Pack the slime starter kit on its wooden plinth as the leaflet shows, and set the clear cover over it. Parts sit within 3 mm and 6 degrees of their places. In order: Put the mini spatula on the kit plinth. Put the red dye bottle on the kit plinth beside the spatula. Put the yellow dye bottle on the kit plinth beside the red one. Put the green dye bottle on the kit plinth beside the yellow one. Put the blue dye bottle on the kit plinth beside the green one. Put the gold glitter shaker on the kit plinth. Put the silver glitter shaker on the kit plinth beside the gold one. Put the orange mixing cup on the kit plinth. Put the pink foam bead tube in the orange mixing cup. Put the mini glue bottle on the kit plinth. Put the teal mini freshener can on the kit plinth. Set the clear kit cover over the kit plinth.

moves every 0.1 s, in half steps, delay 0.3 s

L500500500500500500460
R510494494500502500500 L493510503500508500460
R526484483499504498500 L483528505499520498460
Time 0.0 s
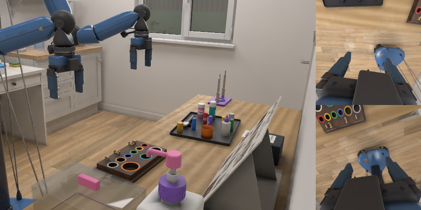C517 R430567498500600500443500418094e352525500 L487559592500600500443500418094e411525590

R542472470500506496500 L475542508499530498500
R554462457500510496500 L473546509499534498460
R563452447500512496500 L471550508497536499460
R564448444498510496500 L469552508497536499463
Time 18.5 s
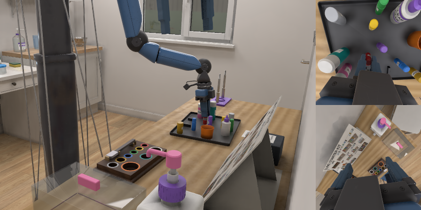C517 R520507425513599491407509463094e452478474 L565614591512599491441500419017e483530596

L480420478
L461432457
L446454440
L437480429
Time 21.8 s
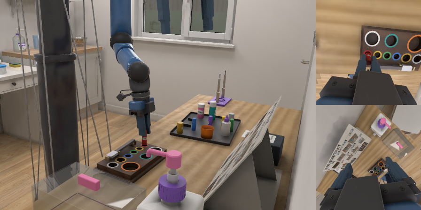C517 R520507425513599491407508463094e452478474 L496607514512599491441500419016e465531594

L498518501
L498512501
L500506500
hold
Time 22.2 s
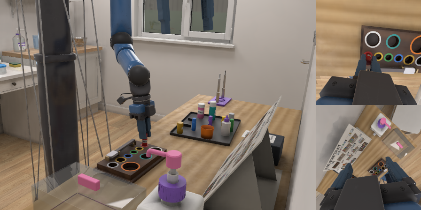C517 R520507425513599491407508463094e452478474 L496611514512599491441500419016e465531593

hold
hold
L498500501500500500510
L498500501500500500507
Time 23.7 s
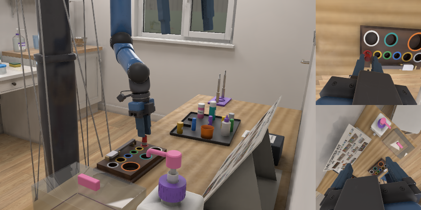C517 R520507425513599491407508463094e452478474 L495607514511599490436500423023e465531594

L485496491503536501500
L484498492503536501500
L484498493503536501500
L484500493503538501500
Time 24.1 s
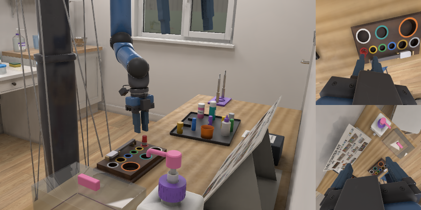C517 R520507425513599491407508463094e452478474 L491604512507599490416500446023e465531593

L486502493503536501500
L486502493503536501500
L486502493503536501500
L485502491503536501500
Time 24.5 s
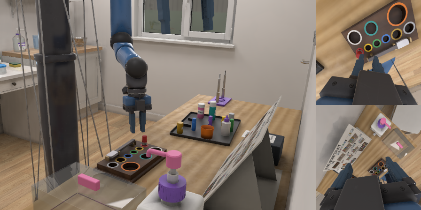C517 R520507425513599491407508463094e452478474 L488603510504599490405500468026e465531592

L485504491503536501500
L484504493504536500500
L485506495504536498500
L486506493502536499500
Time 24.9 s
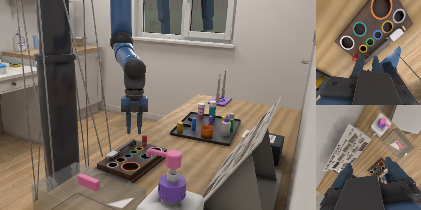C517 R520507425513599491407508463094e452478474 L485604508500600492400500496026e466531589

L486506493502536499500
L486508493502536499500
L486514493504536498500
L489516494504530498500
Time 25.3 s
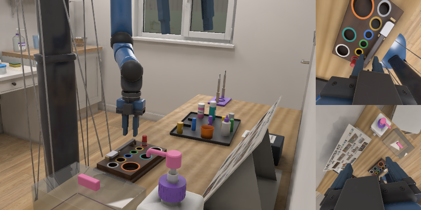C517 R520507425513599491407508463094e452478474 L482606507499600495403500524026e466531587

L494518496502518499500
L498516501500508500500
L498508501
hold
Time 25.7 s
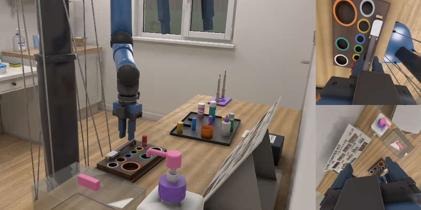C517 R520507425513599491407508463094e452478474 L479608505499600497413500549026e466531583

hold
hold
L502514499
L502526499
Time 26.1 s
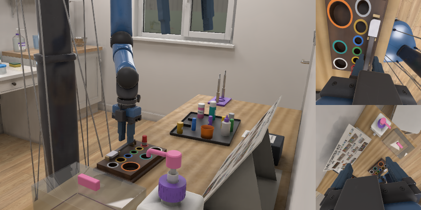C517 R520507425513599491407508463094e452478474 L479611505499600497414500552026e467531583

L500526500
L500520500
L500512500
hold
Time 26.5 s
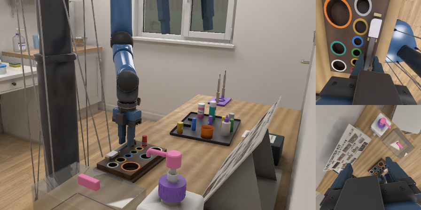C517 R520507425513599491407508463094e452478474 L479614505499600498414500552026e467530581

hold
L499498503500500500486
hold
L500500500
hold
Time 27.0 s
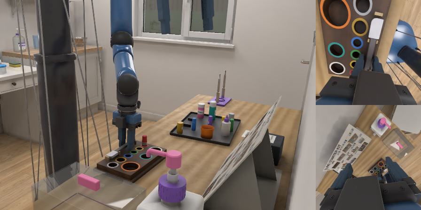C517 R520507425513599491407508463094e452478474 L479617505499600497414500552026e467530581

hold
hold
hold
hold
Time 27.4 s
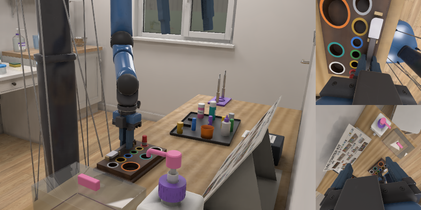C517 R520507425513599491407508463094e452478474 L479617505499600498414500552014e467530580

L497498499
hold
L499500498496500502500
L499502498495500504500
L500504500493500505500
L500504500493500503500
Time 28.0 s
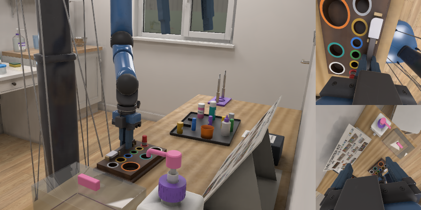C517 R520507425513599491407508463094e452478474 L479617505499600497414500552014e467530580

L498502501494500502500
hold
L500500500
hold
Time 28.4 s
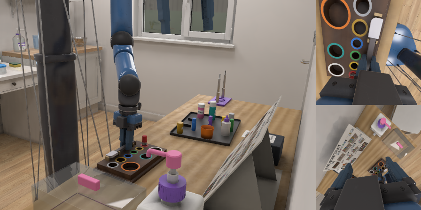C517 R520507425513599491407508463094e452478474 L479617505496600492414500552014e467530582

L500500500500500500506
hold
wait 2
L500496500
L501478502
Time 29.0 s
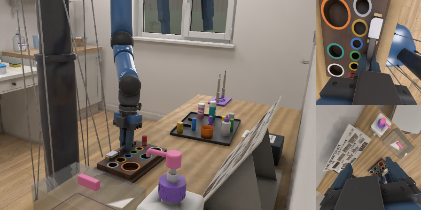C517 R520507425513599491407509463094e452478474 L479618505495600492414500552020e467531583

L507458506500498500500
L528446521500496500500
L553444539500492500500
L570458551500488500500
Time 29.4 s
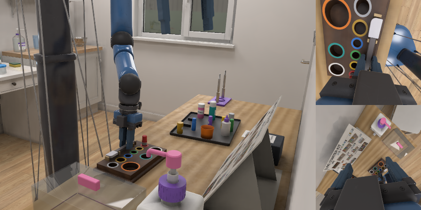C517 R520507425513599491407508463094e452478474 L479616505495600492414500552020e467531584

L582476558500486500500
L585486561498486501500
L586490562498486501510
L588492562500486500500
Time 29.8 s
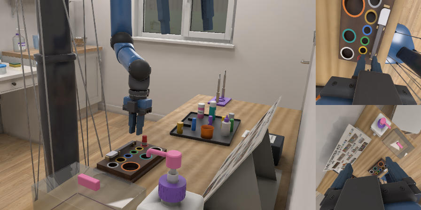C517 R520507425513599491407509463094e452478474 L491604513496599491411500545020e465531593

L586492562502486499500
L588492562500486500500
L588492562499486498500
L588492564499486498500
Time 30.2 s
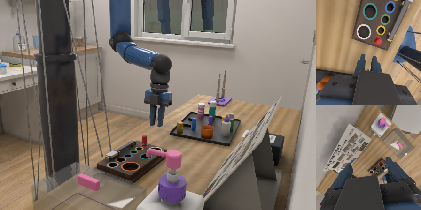C517 R520507425513599491407509463094e452478474 L508602525495599489407500537020e464531596

L588490562500486500500
L588490562502486499500
L586492562502486499500
L588490562499486498500
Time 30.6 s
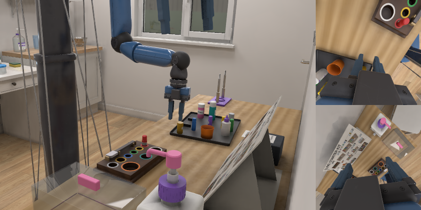C517 R520507425513599491407509463094e452478474 L527600539496599487404500527030e466531594

L589490561499486498500
L588492562500486500500
L588490564500486500500
L588490564499486498500
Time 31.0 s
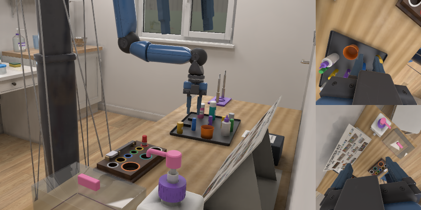C517 R520507425513599491407509463094e452478474 L547598552498599487401500516030e475531591

L585492561499486498500
L580500558500488500500
L573508552500490500500
L554522537502492499500
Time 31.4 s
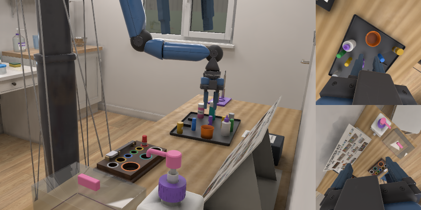C517 R520507425513599491407509463094e452478474 L569596567499599485400500504030e493527591

L533534523501494497500
L513534512
L503524503
L500512500
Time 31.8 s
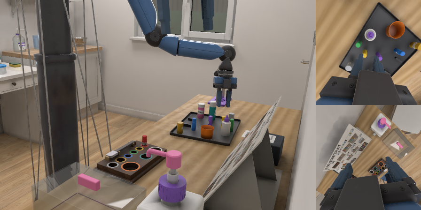C517 R520507425513599491407509463094e452478474 L582598576500599485400499497030e504522592

hold
hold
L498516501
L498534501
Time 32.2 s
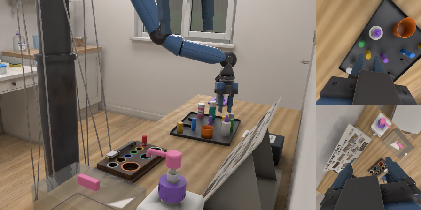C517 R520507425513599491407508463094e452478474 L584604578501599485400500496030e508520592

L498536501
L498530501
L500524500
L500516500
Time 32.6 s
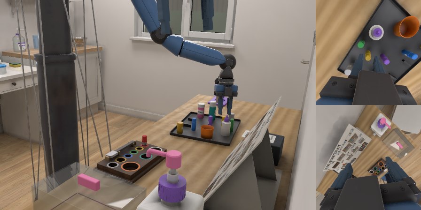C517 R520507425513599491407509463094e452478474 L584608578501599485400500496030e509519592

L498508501
hold
hold
L500498500500500500483
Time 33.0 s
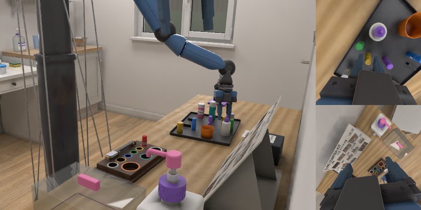C517 R520507425513599491407508463094e452478474 L584614578501599485400500496030e513517592

hold
hold
L500500500
hold
hold
